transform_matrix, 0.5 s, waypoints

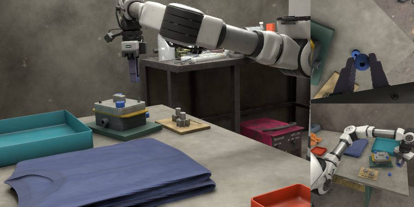R 690 -247 127, 0 0 -100, -24 -97 0, 24. Base. Camera 696 1056 328, -5 -97 -22, -100 6 -6
matrix: 0.972 -0.236 -0.001 0.690 -0.236 -0.972 -0.005 -0.247 0.000 0.005 -1.000 0.127; gripper: 0.024
base: 0.000 0.000 0.000

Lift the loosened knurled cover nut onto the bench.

matrix: 0.440 -0.898 0.002 0.683 -0.898 -0.440 -0.006 -0.260 0.006 0.000 -1.000 0.051; gripper: 0.001
